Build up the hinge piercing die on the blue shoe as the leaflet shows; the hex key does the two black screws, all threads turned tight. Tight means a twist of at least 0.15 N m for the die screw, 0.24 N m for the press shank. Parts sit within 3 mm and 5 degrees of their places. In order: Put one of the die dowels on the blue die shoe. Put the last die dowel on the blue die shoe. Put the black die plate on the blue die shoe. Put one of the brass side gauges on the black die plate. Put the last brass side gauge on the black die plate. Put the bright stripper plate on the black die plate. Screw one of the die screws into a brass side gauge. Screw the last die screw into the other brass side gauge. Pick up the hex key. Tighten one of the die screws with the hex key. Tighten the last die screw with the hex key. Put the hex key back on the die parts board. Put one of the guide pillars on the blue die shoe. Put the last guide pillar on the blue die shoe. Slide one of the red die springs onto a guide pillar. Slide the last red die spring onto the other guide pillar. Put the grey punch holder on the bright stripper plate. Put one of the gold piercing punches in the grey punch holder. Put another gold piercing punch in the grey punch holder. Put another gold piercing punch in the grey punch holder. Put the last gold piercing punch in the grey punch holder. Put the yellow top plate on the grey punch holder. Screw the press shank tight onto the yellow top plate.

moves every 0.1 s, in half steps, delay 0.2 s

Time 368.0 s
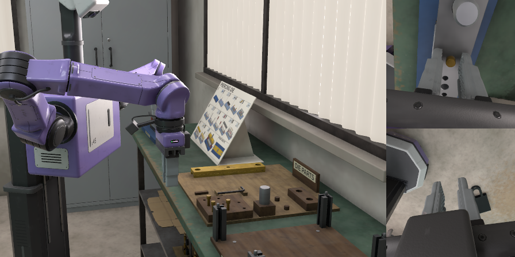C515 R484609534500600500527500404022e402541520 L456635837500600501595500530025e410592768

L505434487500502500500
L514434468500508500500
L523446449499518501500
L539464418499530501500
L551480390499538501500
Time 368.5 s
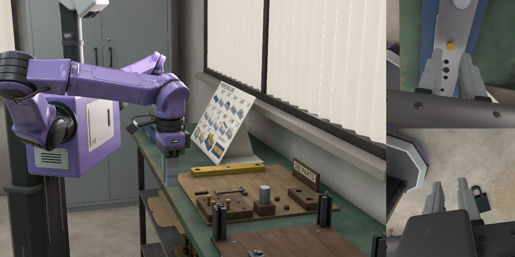C515 R484609534500600500527500404022e402541520 L457625835500600501596500528025e409588768

L563488365499546499500
L570490349499550499500
L573490337497554500500
L573492334499556501500
L573494332499556501500
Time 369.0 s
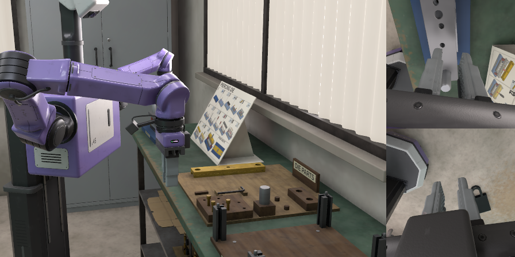C515 R483609534500600500527500404022e402541520 L468620811500600501600500500025e402588765

L572496333497556500500
L569498330497556500500
L566500330497556500500
L562502328499556501500
L559504328497556500500
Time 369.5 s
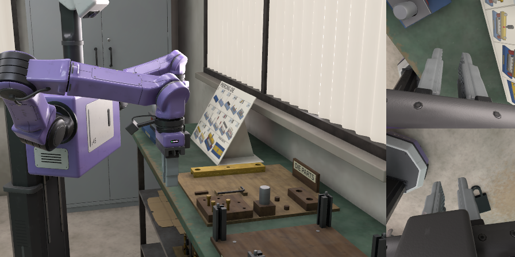C515 R483609534500600500527500404022e402541520 L483619778500600501593501462025e403590766

L555506327497556500500
L552510327497554500500
L546510332499552499500
L540512343499548499500
L534512363499544499500
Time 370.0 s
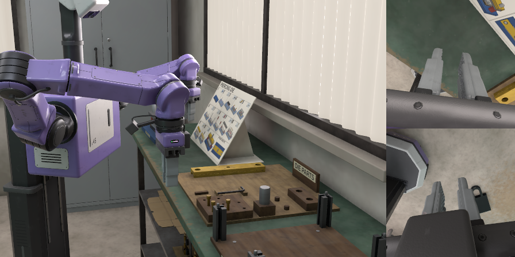C515 R483609534500600500527500404022e402541520 L494621744500600501572501430025e417591769

L527512379497538500500
L525512379497538500500
L526514369499540499500
L529516351499546499500
L531518336500550500500
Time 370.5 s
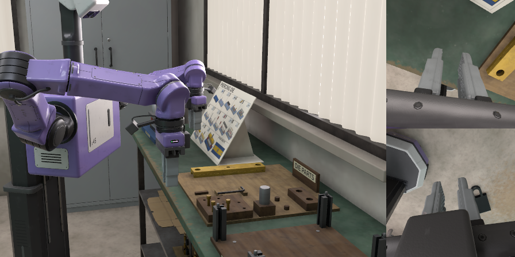C515 R483609534500600500527500404022e402541520 L501623717500600501549501413025e436589769

L527518326499552501500e648456434
L524520320497554500500e649462414
L520520318497554500500e643474401
L517520318496554498500e633480385
L513520317497554500500e624484369
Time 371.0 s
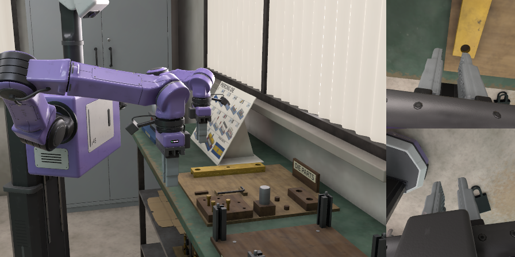C515 R484609534500600500527500404022e402541520 L506627684500600502516502401025e463580759

L510520316497554500500e610490357
L507520316497554500500e595492350
L504520316496552498500e578496343
L502518316497552497500e563500333
L500518317497552497500
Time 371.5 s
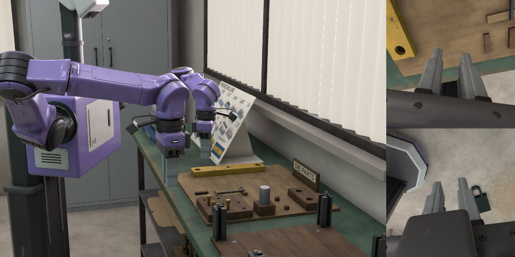C515 R484609534500600500527500404022e402542520 L509631648499600502478501402025e488577732

L499518319499552499500
L500518323497550500500
L501516342497546500500
L500516364496540498500
L501518401497530497500
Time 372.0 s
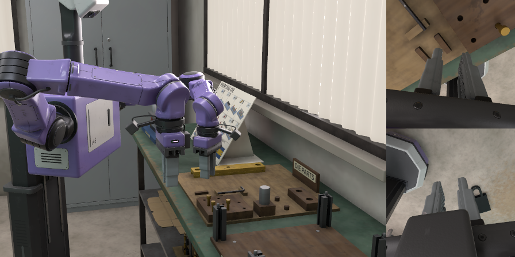C515 R484609534500600500527500404022e402541520 L509634613500600502446501416025e498577698

L501522434497520497500
L503518465
L502510485
hold
hold
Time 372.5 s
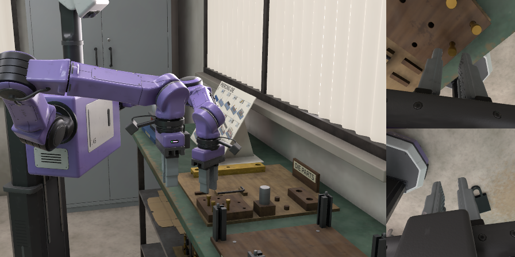C515 R483609534500600500527500404022e402541520 L509638596500600501432501427025e496578679

hold
L501512499
L501524499499498501500
L501532499
L501530499
hold
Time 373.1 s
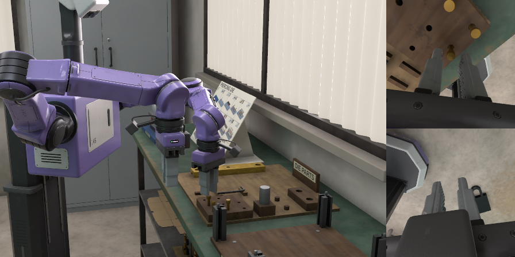C515 R483609534500600500527500404022e402541520 L509640596500600500432500426025e496579678

hold
hold
hold
L499500501500500500475
hold
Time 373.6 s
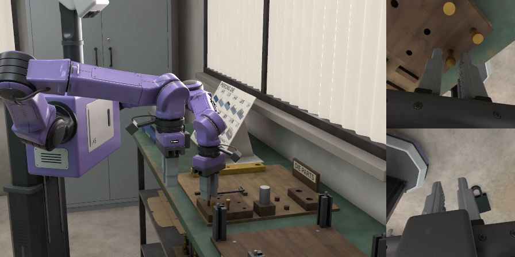C515 R483609534500600500527500404022e402541520 L509643595500600500433500426025e496582678

hold
L500500500
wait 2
L500486500
L500472500
L500456500
L499450501
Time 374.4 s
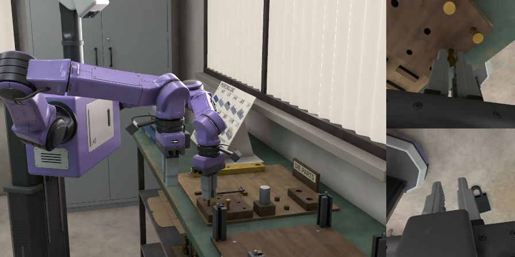C515 R484609534500600500527500404022e402541520 L509643595500600500433500426012e496581678

L500446511
L500446524
L501454548500490500500
L501466575500478500500
L500474609501466501500
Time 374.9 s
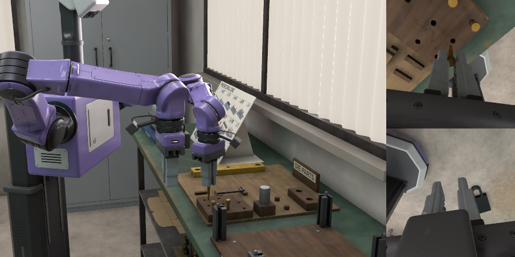C515 R483609534500600500527500404022e402541520 L509633597500600499433500426012e496576680

L500478636501460501500
L501476654501458501500
L502476664501456501500e482500658
L500476668501454501500e468504657
L499476670501454501500
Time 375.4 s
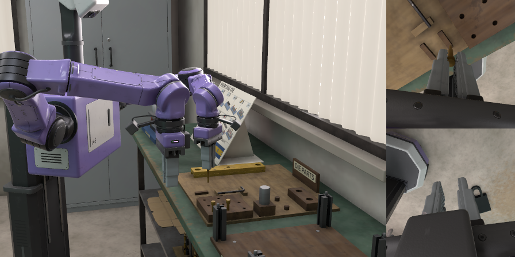C515 R484609534500600500527500404022e402541520 L509627621501600499452499412012e497573701

L496476670501454501500
L495476671503454503500
L490476669503452503500
L490476669503452503500
L486474668501452501500
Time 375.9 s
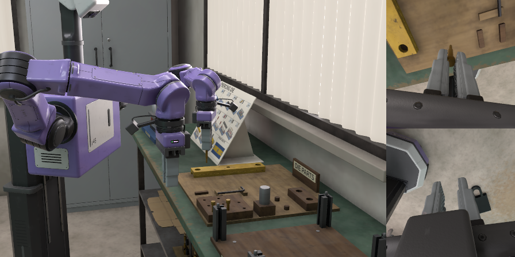C515 R484609534500600500527500404022e402541520 L509622655500600499482499402012e487574733

L483474668503452500500
L478474668503452500500
L475474667501452501500
L472474667501452501500
L471476666503452503500
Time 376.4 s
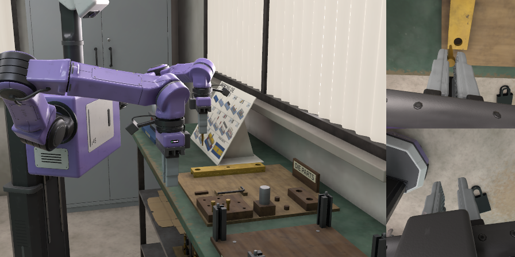C515 R484609534500600500527500404022e402541520 L506617688501600499515499401012e465577757

L468476666503452503500
L465476666503452503500e387544528
L461478664501452501500e386534518
L457480665501452501500e389516510
L454482665501452501500e385500505
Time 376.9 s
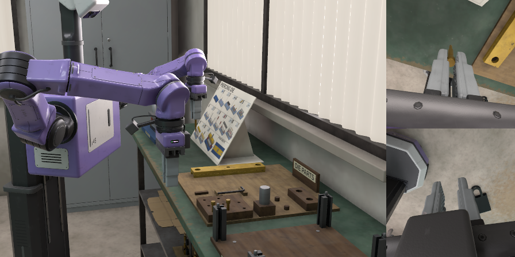C515 R484609534500600500527500404022e402541520 L500612721500600499546499411012e440588768

L451484665501452501500e390480498
Re501500501 L448488665503452503500e396472493
L444488663504452502500e406468489
L441492663503452500500e418472485
L438494663503452500500
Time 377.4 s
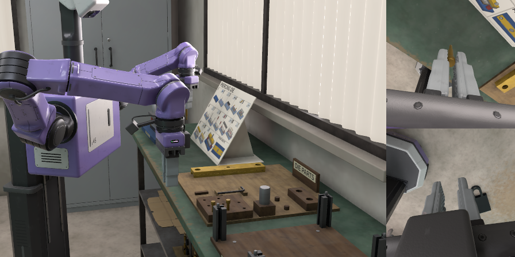C515 R483609534500600500527500404022e402541520 L491609754500600499573499431012e417589769

L434498662503452500500
L430502660501452501500
L429506659501452501500
L427506657501452501500
L427508657503452500500
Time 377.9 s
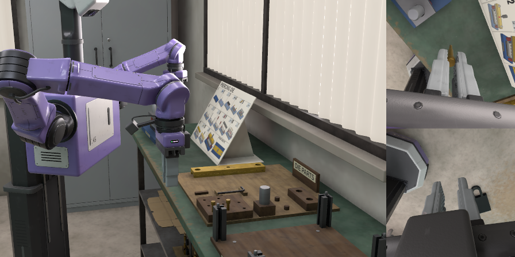C515 R483609534500600500527500404022e402541520 L478608786500600499591499459012e403584766

L426508656503452500500
L429512644503450500500
L435516630501450501500
L451530603501464501500
L463546578
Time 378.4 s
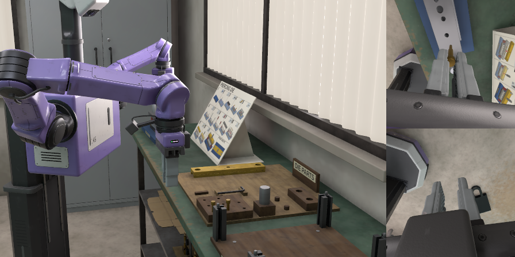C515 R483609534500600500527500404022e402541520 L464610816501600499600499491012e402582766

L478556547
L488556525
L495540510
L498522504
hold
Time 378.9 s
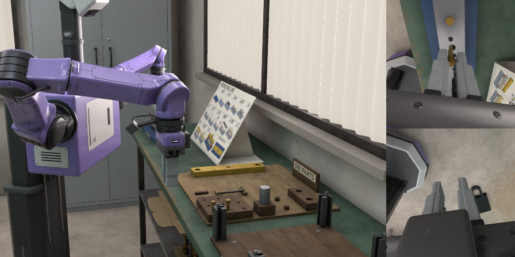C515 R484609534500600500527500404022e402541520 L458619829500600499600500503012e406585767

hold
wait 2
L499504501503500500500
L499508501504500502500
L499512501
L500514500
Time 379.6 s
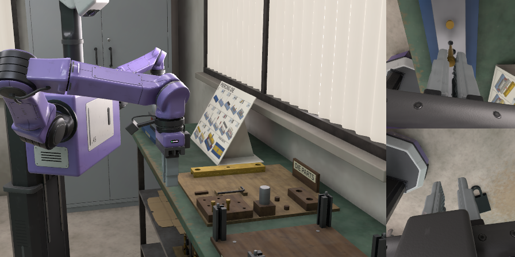C515 R484609534500600500527500404022e402541520 L458621829500600500600500503012e406587767

L500514500
L500514500
L500514500
L500514500
L500516500
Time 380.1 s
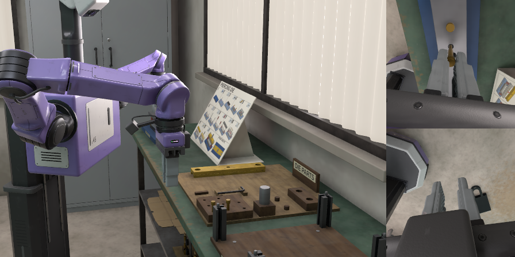C515 R484609534500600500527500404022e402541520 L458624829499600501600501503012e405589766

L500516500
L500514500
L500514500
L500514500
L500514500
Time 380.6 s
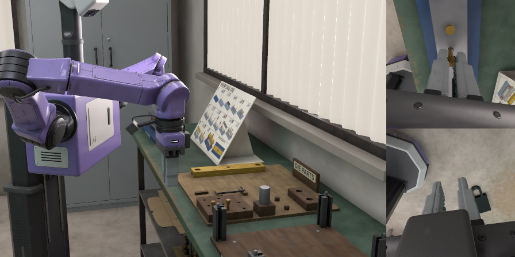C515 R484609534500600500527500404022e402541520 L458627829499600501600501504012e405590766

L499514501
L499516501
L499516501
L500516500
L500514500
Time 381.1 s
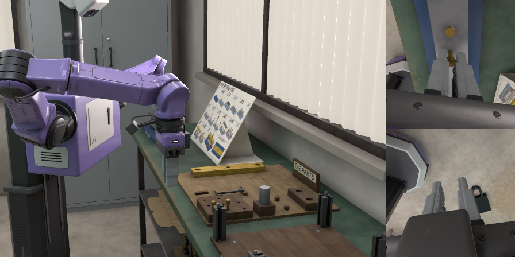C515 R484609534500600500527500404022e402541520 L458630829500600501600500503012e405592766

L500514500
L499516501
L499516501
L500516500
L500514500
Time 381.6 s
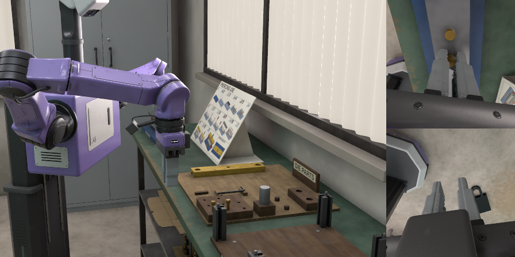C515 R483609534500600500527500404022e402541520 L458633829499600501600501503012e405593766

L500512500
hold
hold
hold
L499506501500498500513
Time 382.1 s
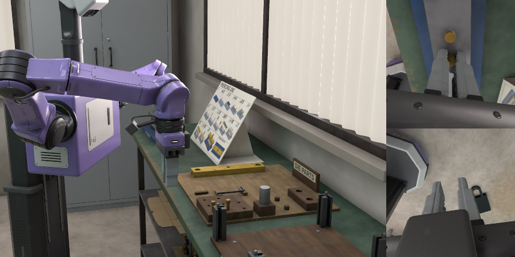C515 R483609534500600500527500404022e402541520 L458635829500600502600500503012e404595766

L499504501
L501500501
L501498501
L501490501
L501476499
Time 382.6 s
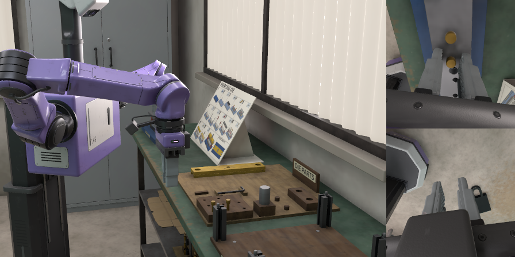C515 R483609534500600500527500404022e402541520 L458635829500600502600500504025e404595766

L502452496
L503434489500502500500
L511432471500508500500
L522444450500516500500
L534464419499524501500
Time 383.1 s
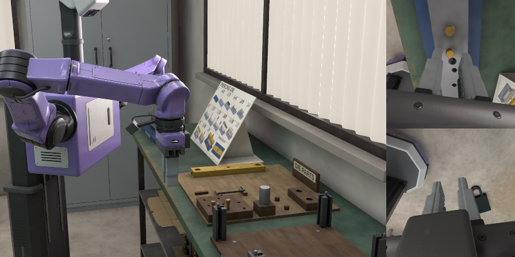C515 R484609534500600500527500404022e402541520 L458628829500600502600500504025e404592766

L545478393499532501500
L558490365499538501500
L566494347499544501500
L569496336499546501500
L570496332499548501500
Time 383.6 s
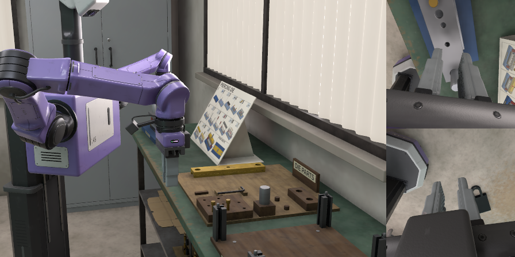C515 R483609534500600500527500404022e402541520 L466621810500600502599501485025e400590765

L569496330497548500500
L568498329497550500500
L566498327496550501500
L565500328496550501500
L563502327497548500500
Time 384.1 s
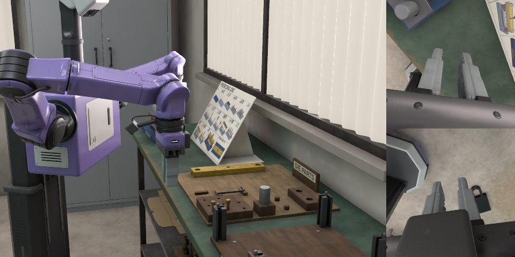C515 R483609534500600500527500404022e402541520 L480620777500600503588502453025e401592765

L561506327497548500500
L559508325497548500500
L556508325497548500500
L552510329497548500500
L548512336497546500500
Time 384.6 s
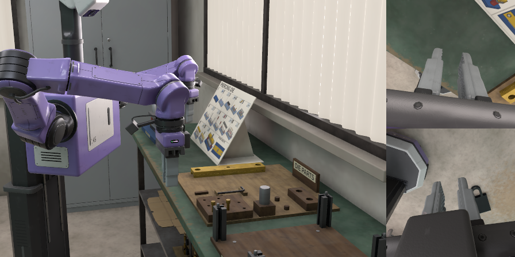C515 R483609534500600500527500404022e402541520 L493621742499600502568502427025e416593768

L541512353497542500500
L535512370499536499500
L532512378499534499500
L532512375499534499500e609458468
L535514361497538500500e622456450
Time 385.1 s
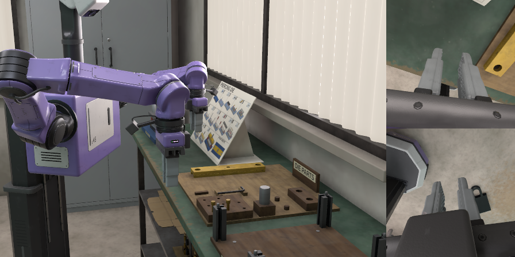C515 R484609534500600500527500404022e402541520 L502624712499600502544502410025e440588768

L537516343497544500500e637460428
L541518329497548500500
L538520320497548500500
L534520319497548500500
L531520319497548500500
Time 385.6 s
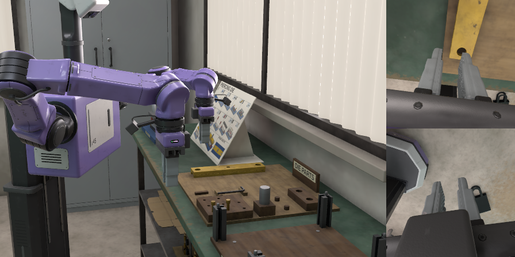C515 R484609534500600500527500404022e402541520 L509627683499600502516502401025e465579757

L530518317496550498500
L530518317496550498500
L527518317496550498500
L524518317496550498500e558506332
L521520317497548500500
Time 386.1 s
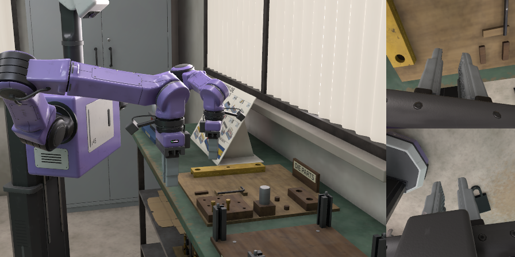C515 R484609534500600500527500404022e402541520 L515630647499600502483502402025e489574730

L521520317497548497500
L520520318497548497500
L520518324497548497500
L516516341496544498500
L515514363496538498500
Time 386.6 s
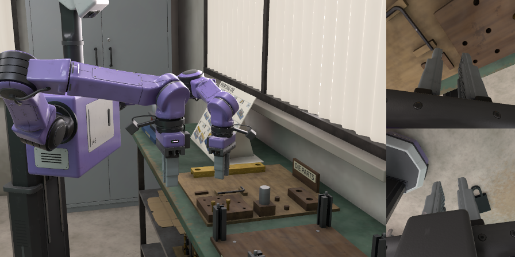C515 R484609534500600500527500404022e402541520 L520634611499600502451501413025e497575695

L511518400497526497500
L510520434497518497500
L506518465
hold
hold
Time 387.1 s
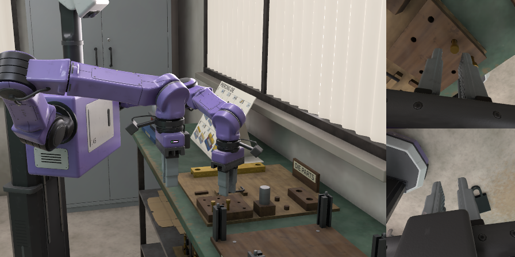C515 R483609534500600500527500404022e402541520 L522638589499600501434500425025e491578667

hold
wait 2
L500510500
L500520500
L500528500
L500526500
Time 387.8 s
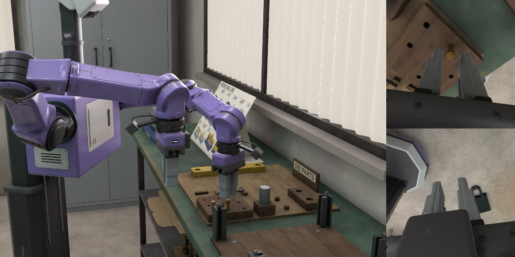C515 R483609534500600500527500404022e402541520 L522639587500600500433500426025e491579665

L500518500
hold
hold
hold
L500500500500502500475
